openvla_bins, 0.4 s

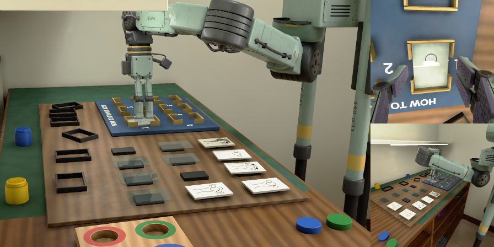R -117 -32 1413, 2 99 12, 28 11 -96, 70. Base. Camera 1209, 2 -96 -27

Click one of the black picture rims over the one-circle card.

118 130 86 134 86 118 149 128 128 128
